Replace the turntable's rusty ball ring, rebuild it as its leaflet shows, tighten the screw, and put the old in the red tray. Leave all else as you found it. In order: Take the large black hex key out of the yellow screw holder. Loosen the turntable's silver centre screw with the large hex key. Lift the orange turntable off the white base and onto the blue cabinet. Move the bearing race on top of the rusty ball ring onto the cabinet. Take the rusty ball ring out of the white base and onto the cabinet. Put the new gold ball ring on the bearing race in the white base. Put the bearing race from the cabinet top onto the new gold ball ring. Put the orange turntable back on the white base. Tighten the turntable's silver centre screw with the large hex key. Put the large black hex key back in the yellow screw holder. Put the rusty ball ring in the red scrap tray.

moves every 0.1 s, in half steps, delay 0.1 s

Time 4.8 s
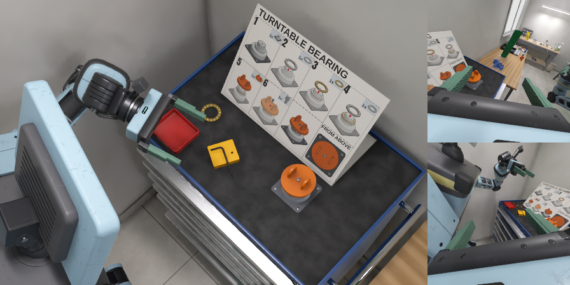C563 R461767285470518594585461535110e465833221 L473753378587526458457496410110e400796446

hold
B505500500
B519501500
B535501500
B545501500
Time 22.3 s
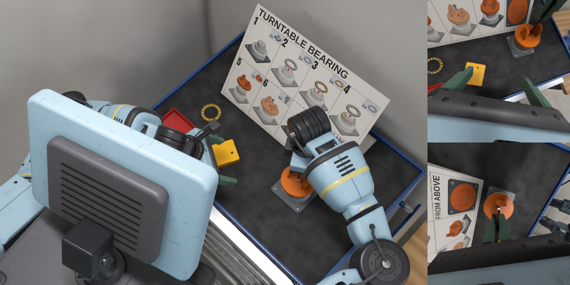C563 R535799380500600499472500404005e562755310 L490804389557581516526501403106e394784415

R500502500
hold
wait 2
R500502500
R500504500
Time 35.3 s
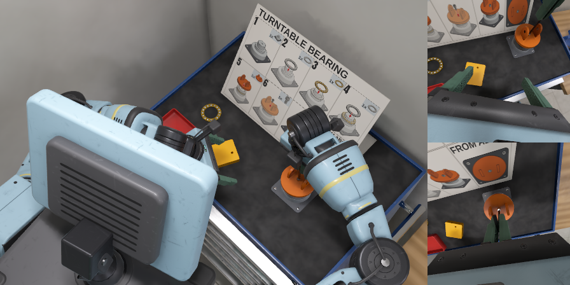C563 R535799381501600500560500420005e562754310 L490805389557581516526501403106e394784414

R500500496500618500500
R498500496502618498500
R498502496502618498500
R500502498502588500500
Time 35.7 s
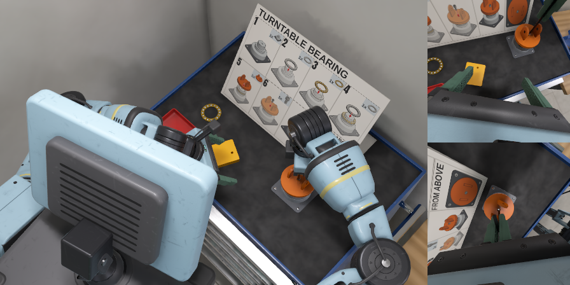C563 R535799380500600499478500403005e562753309 L490804389557581516526501403106e394784414

R500502500500540500500
R500508500500510500500
R498512500
R500510498
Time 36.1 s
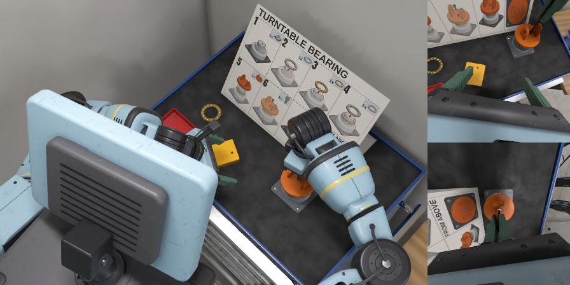C563 R535800380500600500441500419005e562753309 L490804389557581516526501403106e394784414

hold
hold
R498502500498492502500
R500502502498452502500
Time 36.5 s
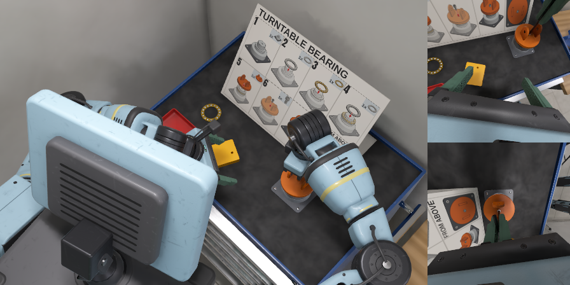C563 R536801380500600500442500419005e562754308 L490804389557581516526501403106e394784414

R500502502498410502500
R500502504498390500500
R498502504498384500500
R498502504498382502500e498498504
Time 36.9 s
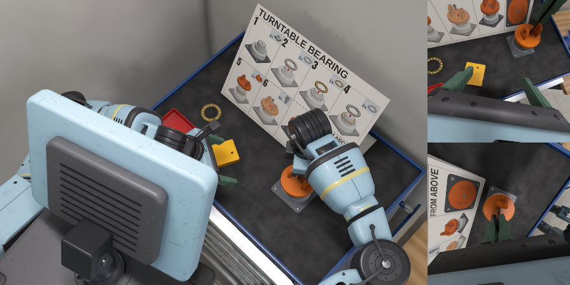C563 R536801380500600500491500400005e562754309 L490805389557581516526501403106e394784414

R498502504498380502500
R496502504498378502500
R496502502498378502500
R496502502498380502500
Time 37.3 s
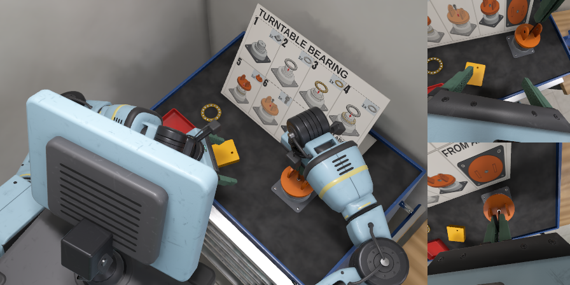C563 R535801381501600500571499430005e562754310 L490805389557581516526501403106e394784414

R496502502498380502500
R494502500498378502500
R494502500498378502500
R496502498498378502500
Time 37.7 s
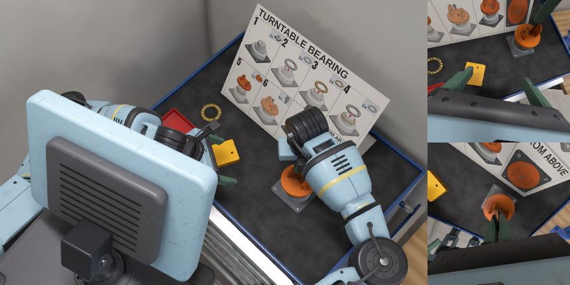C563 R535801381501600500599499511005e561755310 L490805389557581516526501403106e394784414

R496502498498380502500
R496502498498380502500e502498496
R496502496498380502500
R498502496498380502500
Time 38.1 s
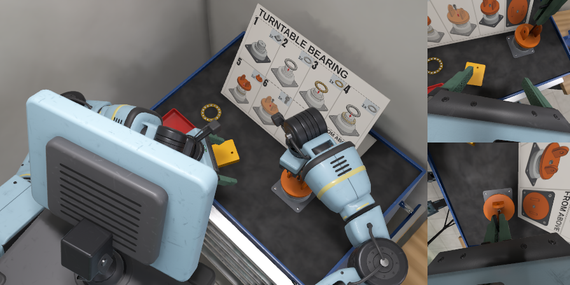C563 R534801381500600500554500584005e562755310 L490804389557581516526501403106e394784414

R498502496498380502500
R500502496498378502500
R500502496498378502500
R500502498498382502500
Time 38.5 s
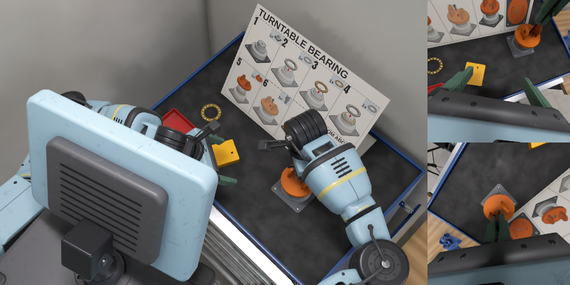C563 R534801380500600500468500595005e562756309 L490804389557581516526501403106e394784414

R502502498498384502500
R502502498498386502500
R502502498498386502500
R502502500498414500500
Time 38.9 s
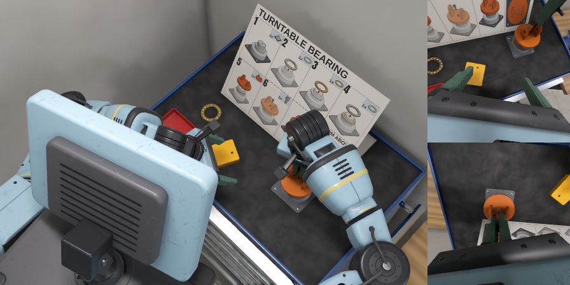C563 R534801379500600500404500528005e562757309 L490804389557581516526501403106e394784414

R500502500500460500500
R498502500500490500500
hold
hold
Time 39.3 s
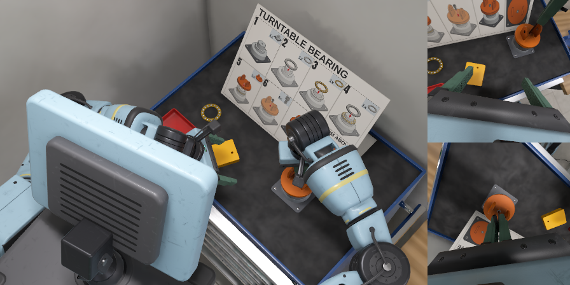C563 R535801379500600500400500499005e562757309 L490804389557581516526501403106e394784414

R498500500500508502500
R498498500500520502500
R498494500500520502500
R498488500e500486500
